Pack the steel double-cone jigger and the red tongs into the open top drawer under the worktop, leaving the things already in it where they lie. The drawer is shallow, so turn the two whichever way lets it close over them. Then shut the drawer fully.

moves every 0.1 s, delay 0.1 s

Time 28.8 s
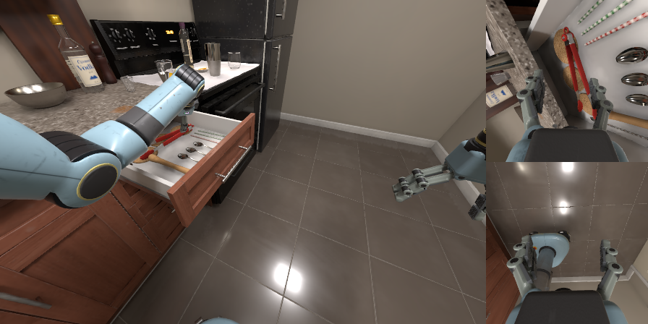C540 R603574299500600500590500455104e570543231 L440570396451570552526569432078e440541293

L498486501490510520500
L499485502490509521500
L500483504489509521500
L500483505489510521500
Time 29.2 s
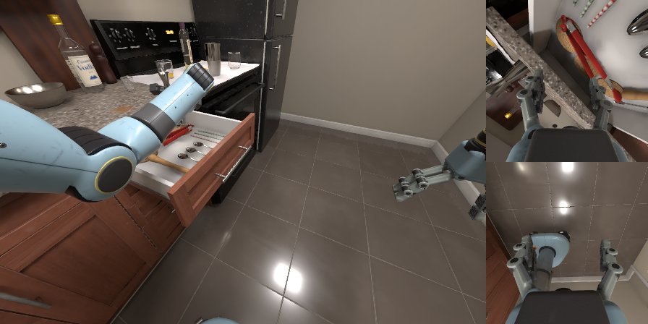C540 R603574299500600500590500455104e570543232 L439564397439561550495560420078e446539296

L499481507489510521500
L499480509489510521500
L499478513489510521500
L499478516489510521500
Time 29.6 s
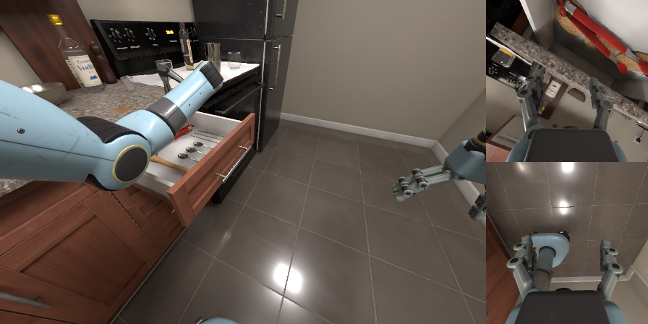C540 R603574299500600500590500455104e570543231 L439556401429548551466540415078e451536299

L498477521490511520500
L497477524491512520500
L496479526493512518500
L496482525494511515500
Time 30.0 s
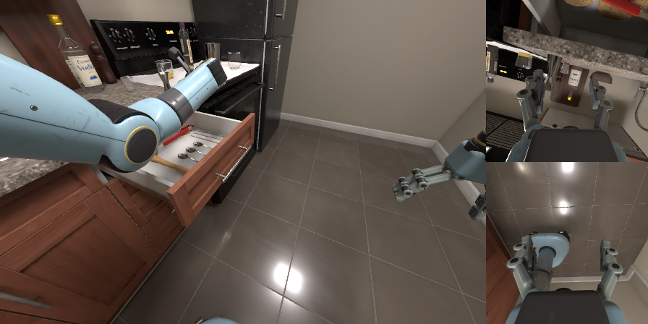C540 R603574299500600500590500455104e570543231 L438546410425533557444513418078e453531304

L496487520496508510500
L496492514498506506500
L497495507499503503500
L499498502
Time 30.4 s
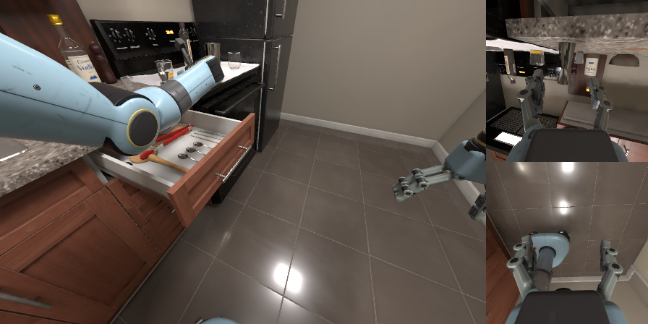C540 R603574299500600500590500455104e570543231 L436541418427526564434500425078e452528307

hold
hold
L490504509
L480508518501501500500
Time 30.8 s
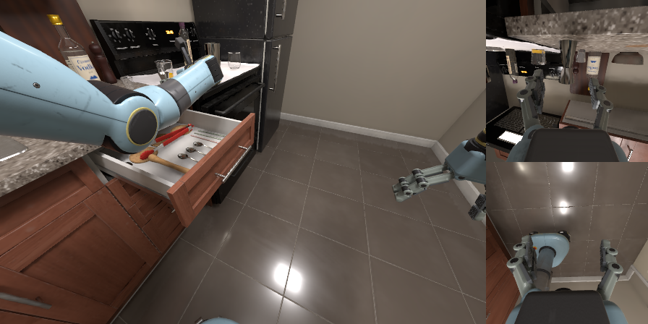C540 R603574299500600500590500455104e570543232 L435542420427526564434500425078e452526308

L477509519
L480509515
L485505511
L489503508
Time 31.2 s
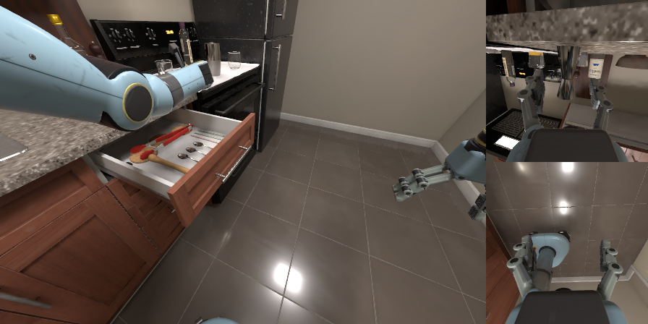C540 R603574299500600500590500455104e570543231 L427545427428525564434500425078e450521312

L493503505
L495502503
L497500502
hold
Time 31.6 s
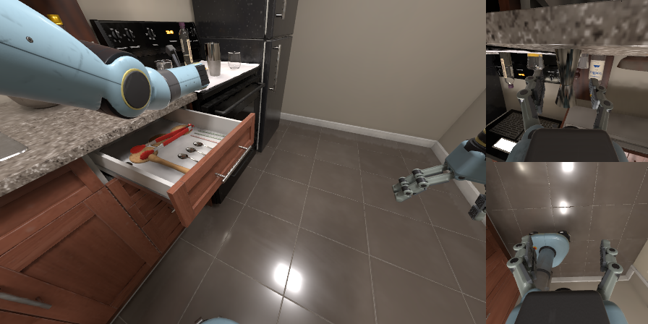C540 R603574299500600500590500455104e570543231 L424546429428525565433500425078e450516316

hold
L500499499500500500460
L500500499500500500460
L500500500500500500460
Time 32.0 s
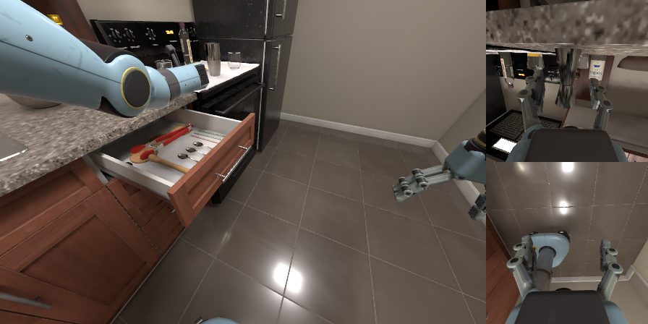C540 R603574299500600500590500455104e570543231 L424546429428526565433500425075e450516316

L500499500500500500460
L500499500500500500460
L500499499500500500460
L500499499500500500471
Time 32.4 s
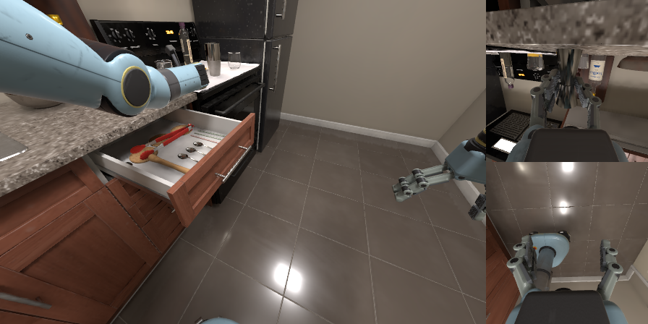C540 R603574299500600500590500455104e570543231 L424546429428526564433500425029e450516316

hold
hold
hold
L503491497
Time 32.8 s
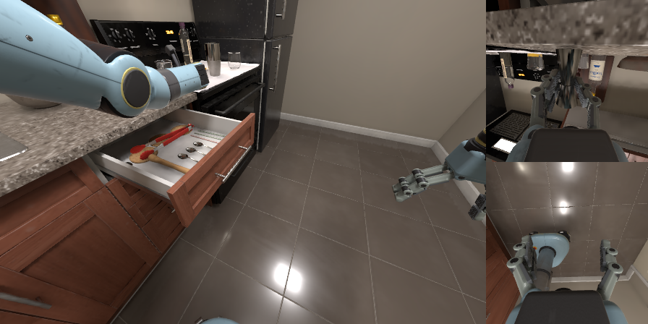C540 R603574299500600500590500455104e570543231 L424546429428526564433500425028e450516316

L506483494501499499500
L506481489503496495500
L503484485505494490500
L497494484507492484500
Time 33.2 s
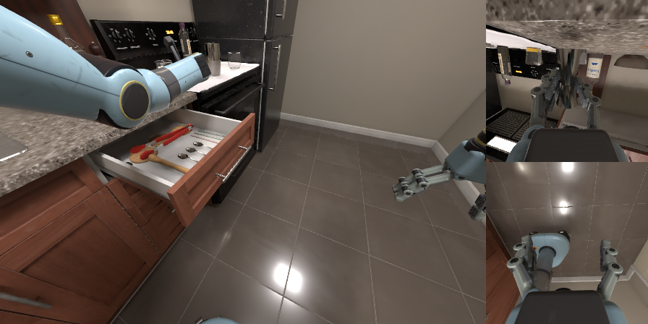C540 R603574299500600500590500455104e570543231 L427540425427529562437508423028e448522312

L492503484508489480500
L491507485509488479500
L494508485509488478500
L496508485509487478500
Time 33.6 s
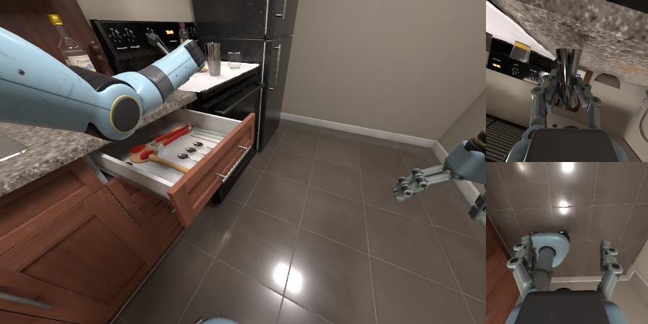C540 R603574299500600500590500455104e570543231 L424542419429542556454532417028e445524311

L498508484508487478500
L501508484507488478500
L503508483506488477500
L505508482506487477500
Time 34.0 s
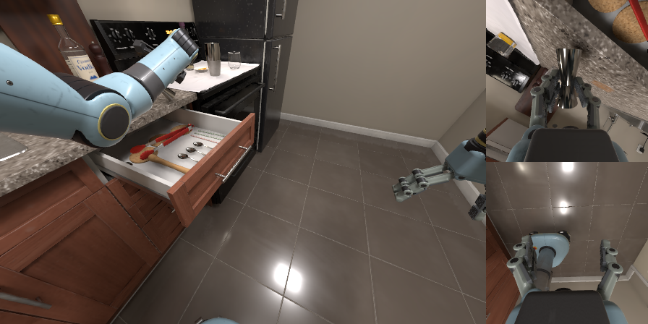C540 R603574299500600500590500455104e570543231 L424546411438561549487553416028e438527309

L508507481505487477500
L511508480504487477500
L513509479503487476500
L514512478502487476500
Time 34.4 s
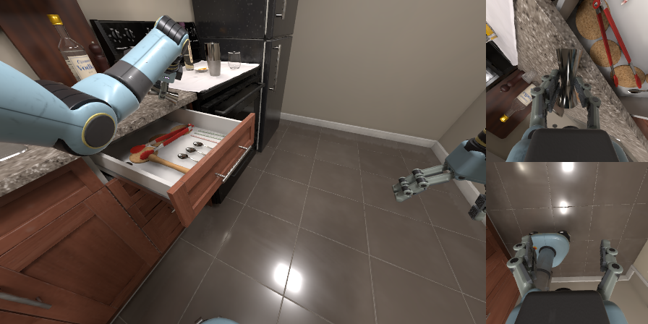C540 R603574299500600500590500455104e570543231 L429549403453577543522557421028e432529306

L515514477500487475500
L516517477499487475500
L515520477498486476500
L513524477497486477500
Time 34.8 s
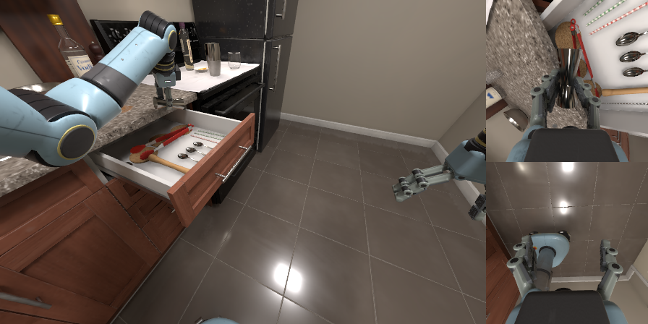C540 R603574299500600500590500455104e570543231 L435557393475590535555543428028e424531302

L511527478496486477500
L508530481495484477500
L505531483495483478500
L501528487496484481500
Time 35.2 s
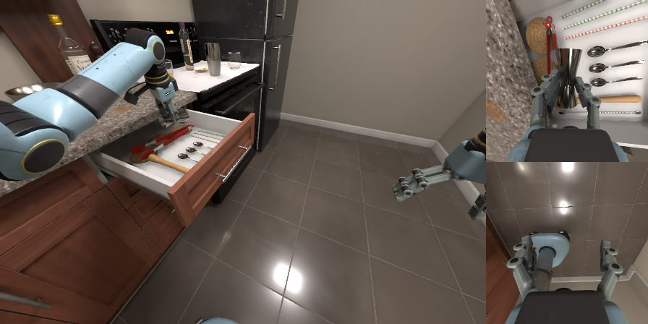C540 R603574299500600500590500455104e570543232 L439567385496596527577520439028e416532298

L498524491497486485500
L497518494498490490500
L498512496499493493500
hold
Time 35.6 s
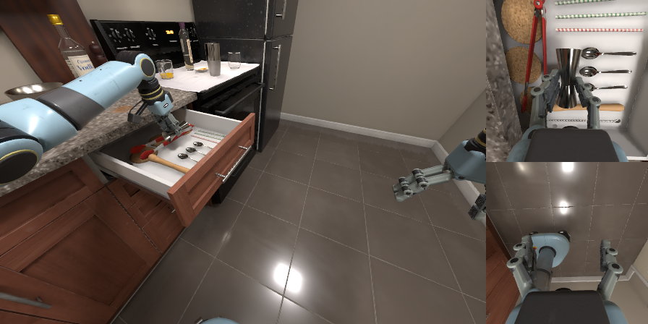C540 R603574299500600500590500455104e570543231 L439577382511597524589501455028e408533293

L499501499
hold
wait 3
L500509500
L499518501499499500500
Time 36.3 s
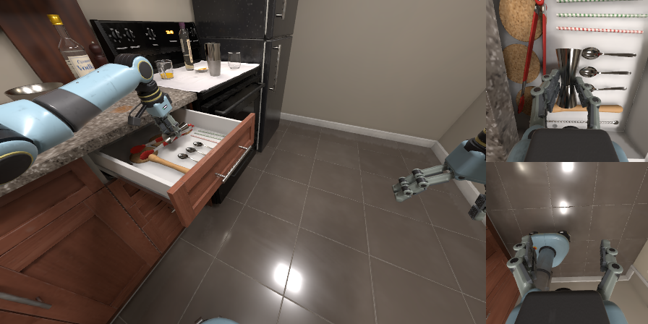C540 R603574299500600500590500455104e570543231 L438578382512596524589500455028e408533293

L499522501
L499520500500500500500
L500517499
L499513500
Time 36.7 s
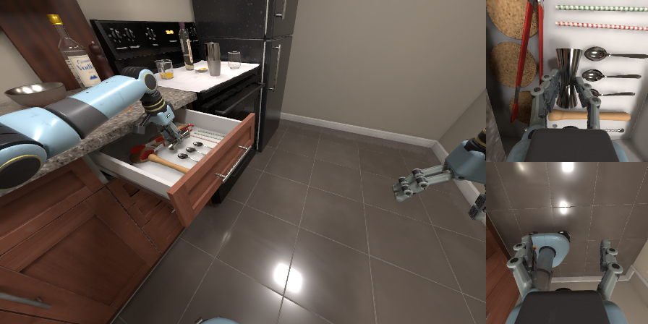C540 R603574299500600500590500455104e570543231 L438588382512597522590499456028e411535292

L500509500
L500506499500500500519
L500503499
hold
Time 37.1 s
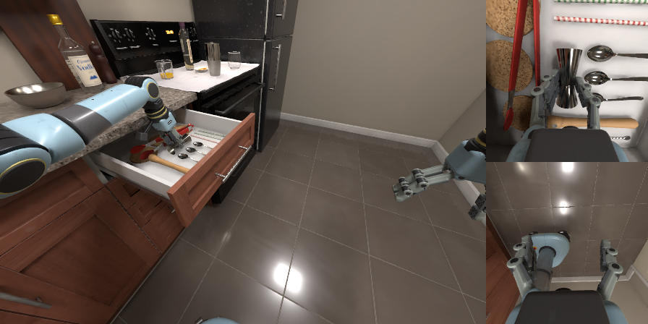C540 R603574299500600500590500455104e570543232 L438591382512597523590500456028e412536292

hold
hold
hold
hold
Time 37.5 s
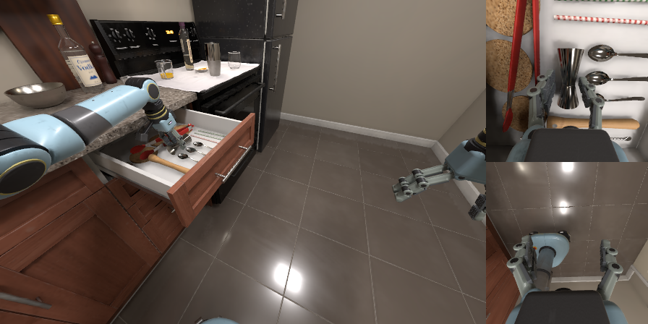C540 R603574299500600500590500455104e570543231 L438592382512597523590500456047e412536292

hold
hold
L500488500
L501476500500500500460
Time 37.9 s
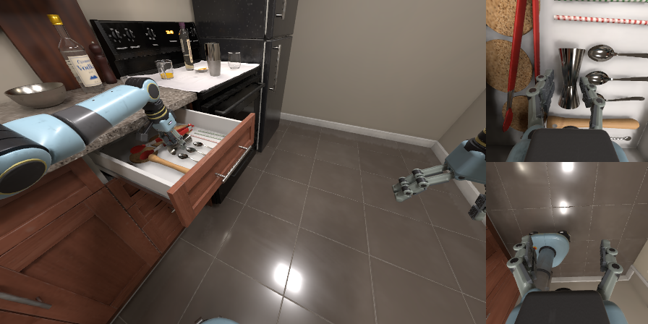C540 R603574299500600500590500455104e570543231 L438591382512597523590500456047e411535292

L504466499500498501460
L511462499500496503460
L523462500499492505461
L535465501497488507500
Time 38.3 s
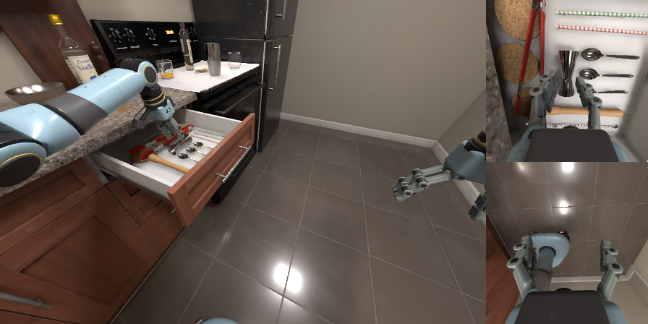C540 R603574299500600500590500455104e570543232 L440578382509597523591502458026e411534293

L543468504497487506500
L547472505497489504500
L550479506497493502500
L553484507498496501500
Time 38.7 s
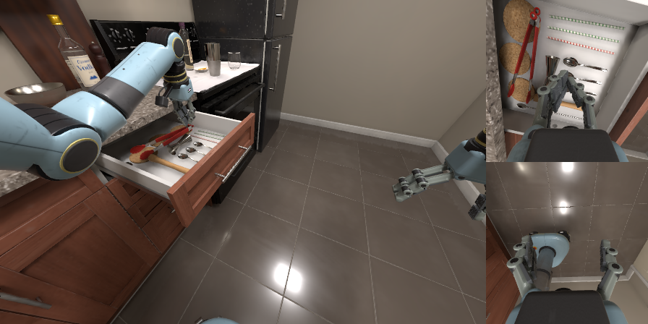C540 R603574299500600500590500456104e570543232 L459564383497598520597508475000e437533303

L554488506498500500500
L553490504498502499500
L543492503498503499500
L534494501499504499500
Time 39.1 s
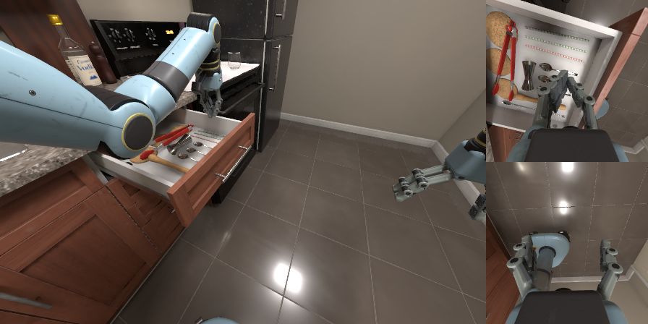C540 R603574299500600500590500455104e570543231 L482559385497599516597507475000e456527307

L534496499499505499500
L540497496498506499500
L546502491495507500500
L548508484493507501500
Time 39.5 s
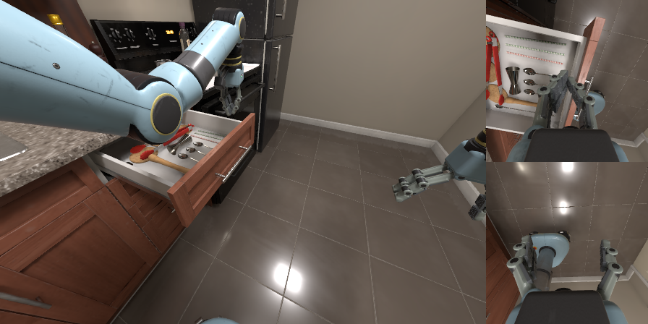C540 R603574299500600500590500455104e570543231 L498558384499599513594505467000e468521308

L542517476492507502500
L534525470490506503500
L523533465488505503500
L514536463488503504500
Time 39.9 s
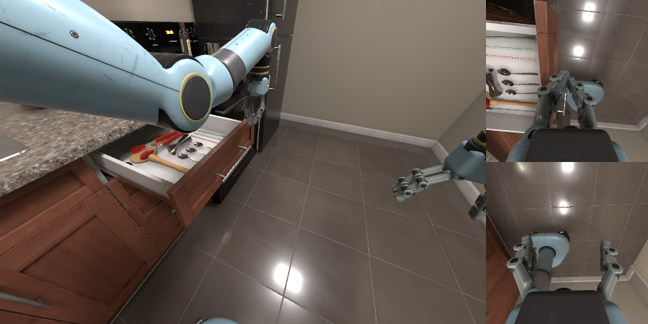C540 R603574299500600500590500455104e570543232 L515566373496600499591504458000e479518305

L506539461488502504500
L500538462488501504500
L496534467489500503500
L495527473491499503500
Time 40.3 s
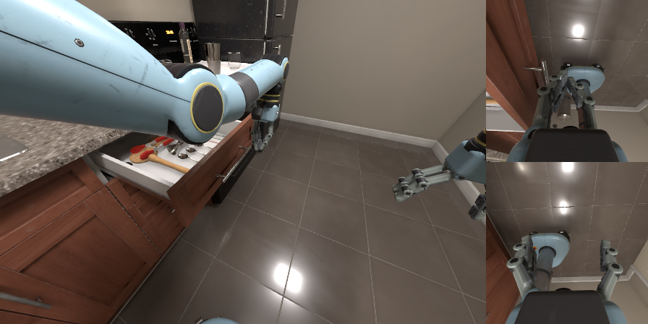C540 R603574299500600500590500455104e570543232 L517583357489598482589502455000e481522300

L496519480493499502500
L497512486495500501500
L498505493
hold
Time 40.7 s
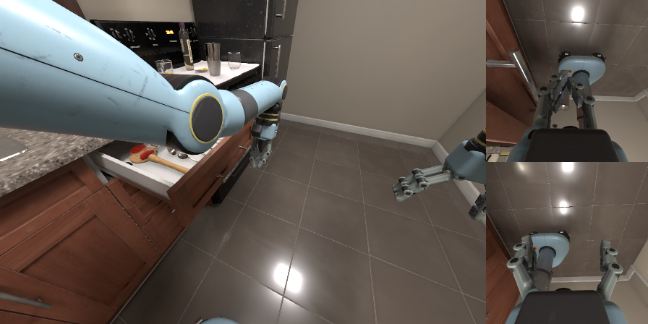C540 R603574299500600500590500455104e570543231 L515591349486595473589500455000e480523299

hold
hold
L493500502
L485500505500499501500
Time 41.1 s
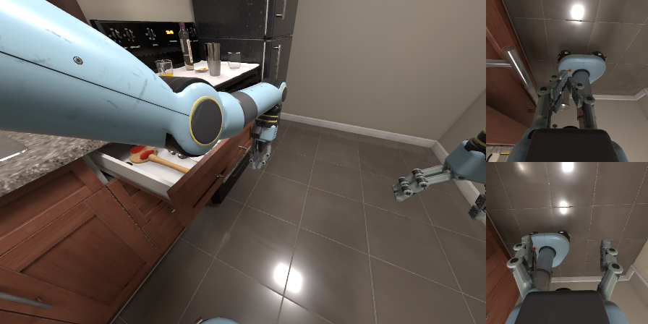C540 R603574299500600500590500455104e570543232 L514591350486595473589500455000e480524299

L480500508500499502500
L478499511502500502500
L474500513503501503500
L466500516504501505500
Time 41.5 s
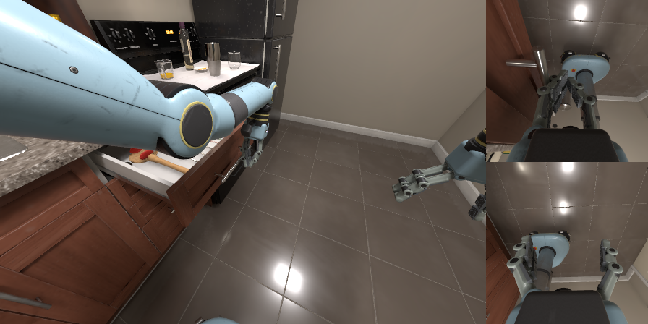C540 R603574299499600500590500455104e570543232 L505591354483595475589504455000e475526300

L459500520505501506500
R499499500 L455500522505501507500
L452499523506501507500
R500500499 L450499524507501508500
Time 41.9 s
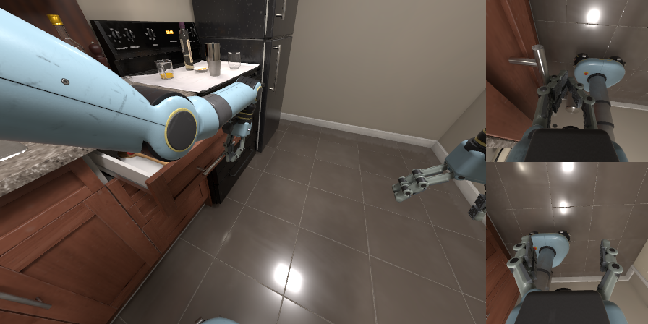C540 R603574299500600500590500456104e570543231 L488591363475595482588515454000e468528302

L448500525507501508500
L448499525506501508500
L448498525506501508500
L449498525507502508500
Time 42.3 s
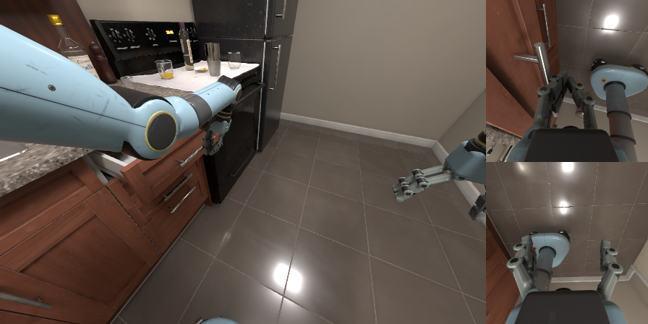C540 R603574299500600500590500455104e570543231 L467592373464593491584529455000e459528305

L449498525507502508500
L449498525507501507500
L453498523506501507500
L458498520505501506500
